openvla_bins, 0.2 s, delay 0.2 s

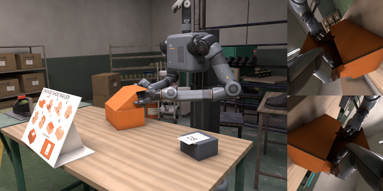R -136 0 1516, -92 28 -26, 29 9 -95, 0, tips 15 29 123, 23 44 123, 6 46 124, -14 65 120. L -55 38 1328, -86 31 -40, 48 27 -83, 0, tips 15 -29 123, 23 -44 122, 6 -47 124, -14 -61 120. Base. Camera 1239, -4 -98 -21

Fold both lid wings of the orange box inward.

150 122 140 128 128 128 29 129 125 128 129 134 128 128 133 128 127 132 128 151 124 136 128 128 128 31 129 132 127 129 122 128 128 122 128 127 124 128 128 128 128
